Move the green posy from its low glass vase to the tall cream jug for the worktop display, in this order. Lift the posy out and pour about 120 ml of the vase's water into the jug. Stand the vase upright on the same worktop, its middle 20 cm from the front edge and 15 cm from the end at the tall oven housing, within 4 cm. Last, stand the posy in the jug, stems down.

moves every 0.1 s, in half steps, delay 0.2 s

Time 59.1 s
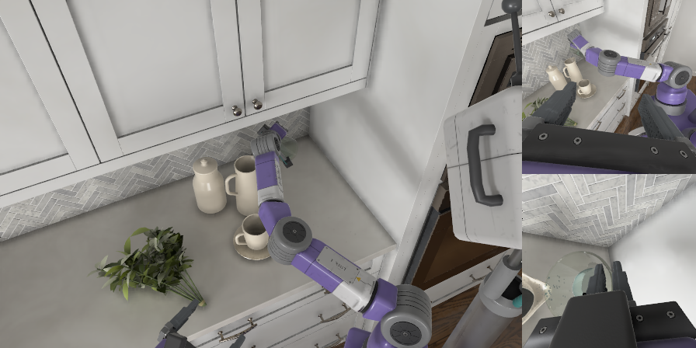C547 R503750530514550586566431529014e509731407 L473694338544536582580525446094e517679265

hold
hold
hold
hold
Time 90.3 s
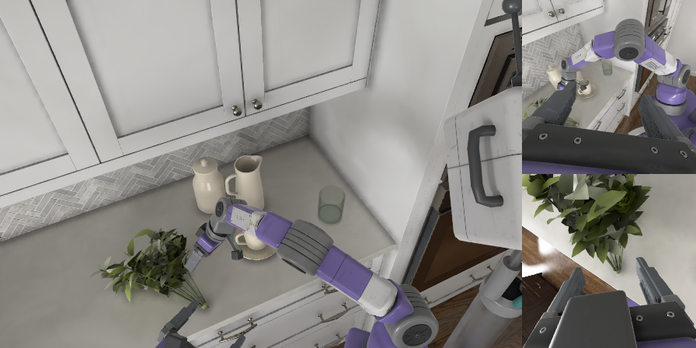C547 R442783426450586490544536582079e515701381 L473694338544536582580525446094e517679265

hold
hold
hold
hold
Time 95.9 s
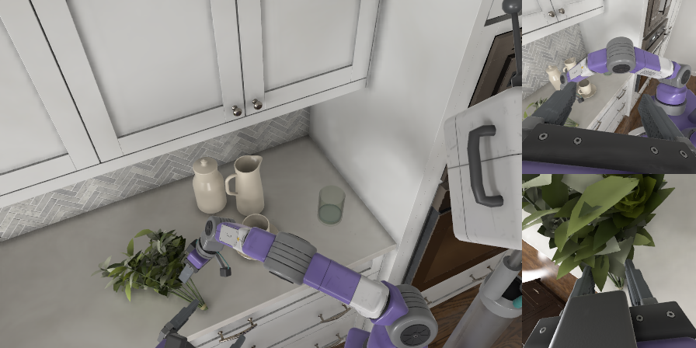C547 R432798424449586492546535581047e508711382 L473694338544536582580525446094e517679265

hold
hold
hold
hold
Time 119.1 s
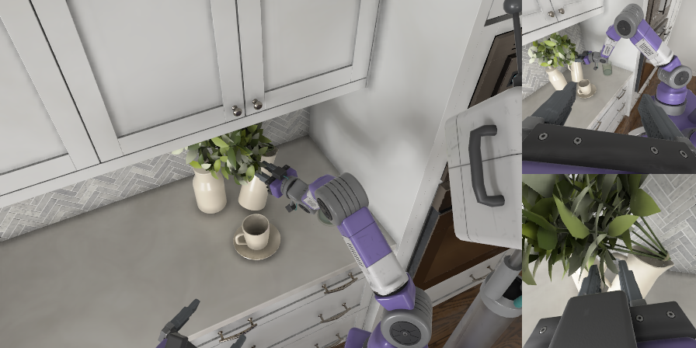C547 R487764501433517572572490569015e537697411 L473694339544536582580525446094e517679265

hold
R500500502500500500500
hold
hold
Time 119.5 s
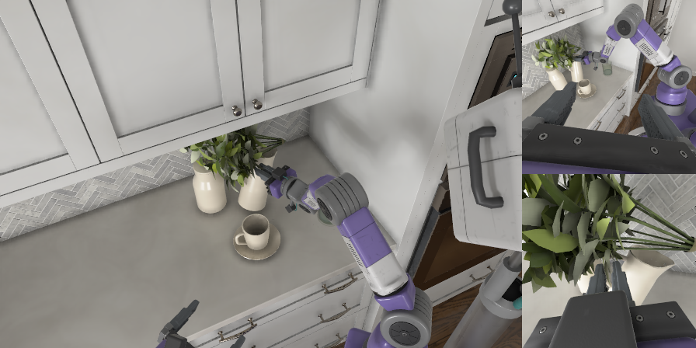C547 R487764500432517571571490570013e538697411 L473694338544536582580525446094e517679265

hold
hold
hold
R502502502
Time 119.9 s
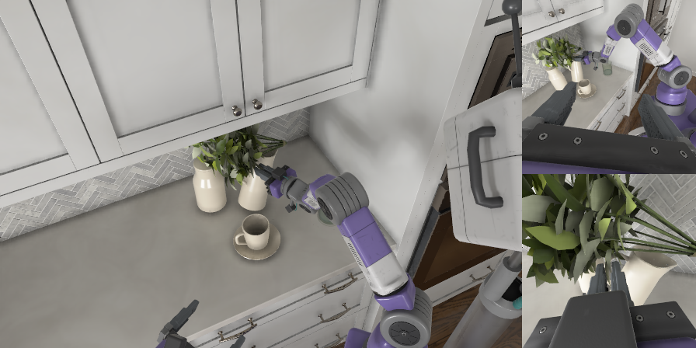C547 R487764500431517571570491571011e538697411 L473694338544536582580525446094e517679265

hold
hold
hold
hold
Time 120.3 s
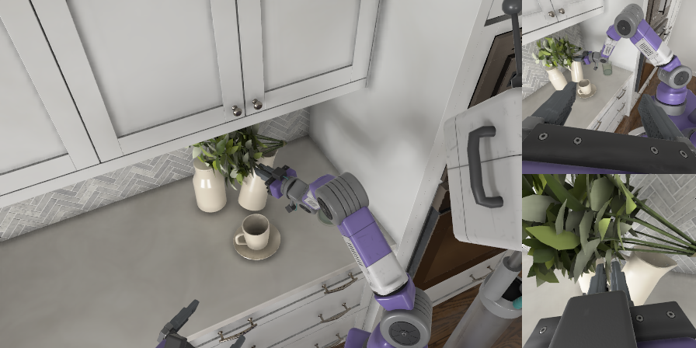C547 R487764500431517571570491571011e538697411 L473694338544536582580525446094e517679265

R500502502
R498502498500504500500
R494502494
R493500491502502502500
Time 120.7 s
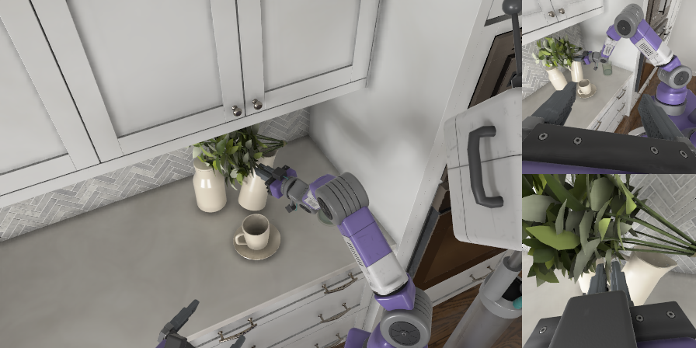C547 R487764500431516571570491570011e538697411 L473694338544536582580525446094e517679265

R491500489502502504500
R489500487504504504500
R487498485504502504500
R489498485504502506500
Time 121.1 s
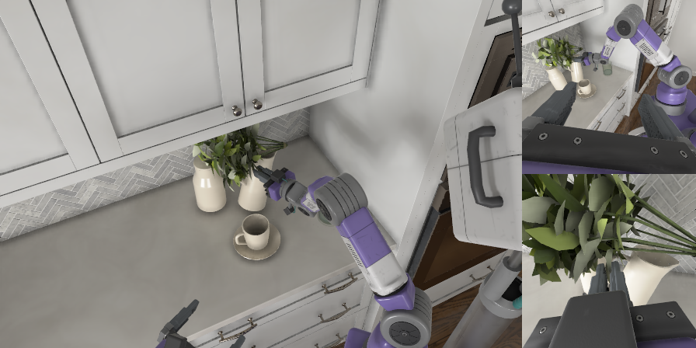C547 R485764497431515571571492570009e536697410 L473694338544536582580525446094e517679265

R491498487502502506500
R495500492502504504500
R493500491
R494498494502500502500
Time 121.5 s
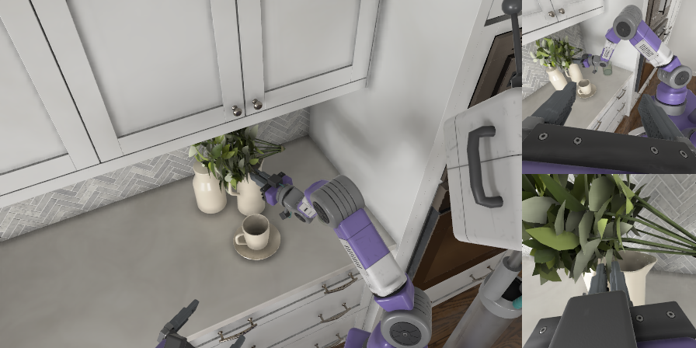C547 R483764494431511572572493569009e535697409 L473694338544536582580525446094e517679265

hold
hold
R500500500
hold
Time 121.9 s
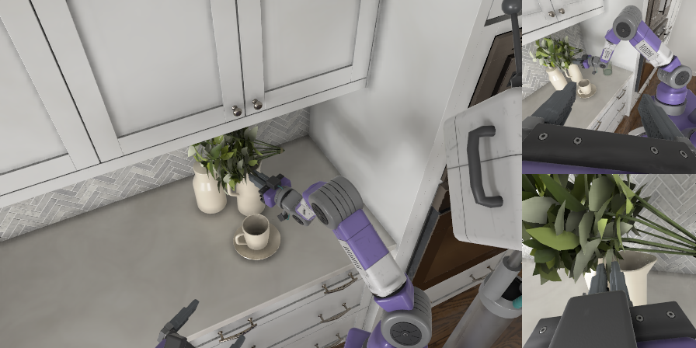C547 R482764493431509572572493569009e534697409 L473694338544536582580525446094e517679265

hold
hold
hold
hold
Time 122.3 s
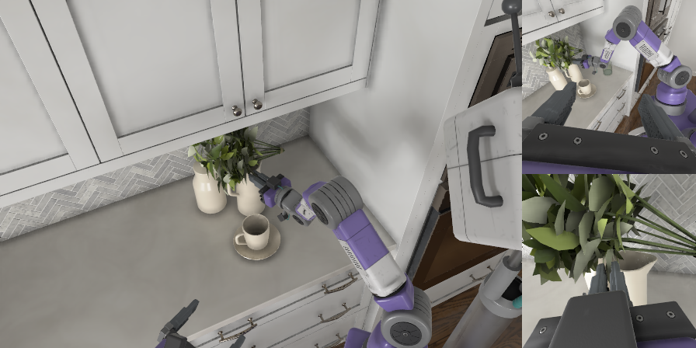C547 R482764493431509572572493569009e534697409 L473694338544536582580525446094e517679265

hold
hold
hold
hold
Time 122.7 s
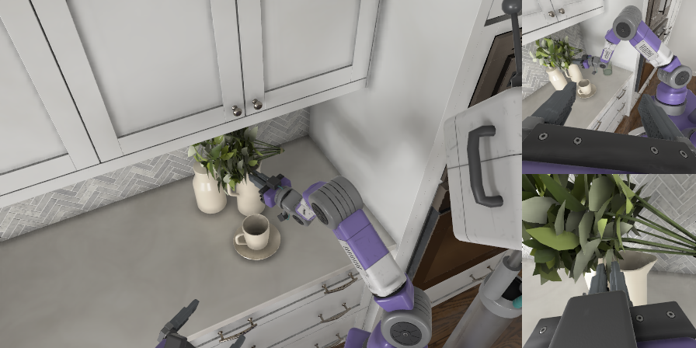C547 R482764493431509572572493569009e534697409 L473694338544536582580525446094e517679265

hold
hold
hold
hold
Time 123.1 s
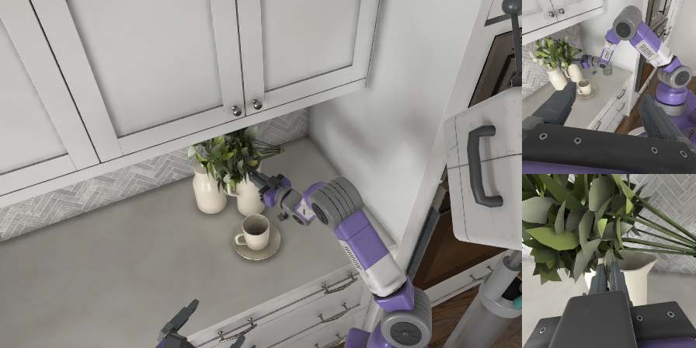C547 R482764493431509572572493569009e534697409 L473694338544536582580525446094e517679265

hold
hold
R494496498496498502500
R487492493490496501500
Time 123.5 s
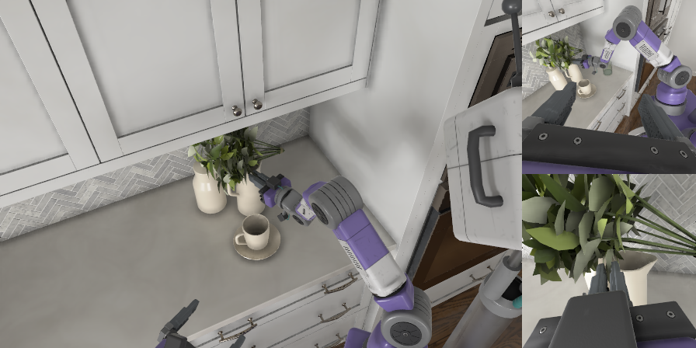C547 R482764493431509572572493569009e534697409 L473694338544536582580525446094e517679265

R483486491486494501500
R483484491484492501500
R483486491484492499500
R481490490484492497500
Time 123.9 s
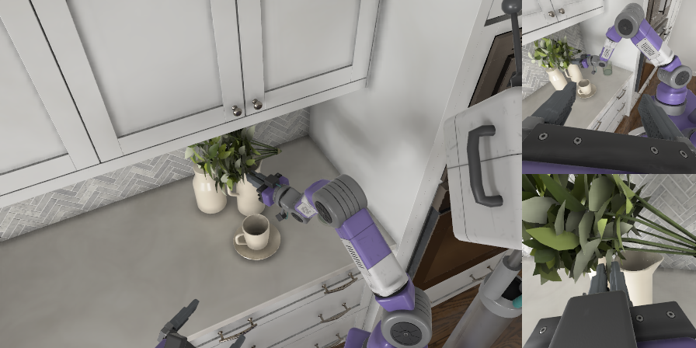C547 R479762492429515569569499572009e539694408 L473694338544536582580525446094e517679265

R481490488484490497500
R483490489486490495500
R485492489486490495500
R485492487486490495500
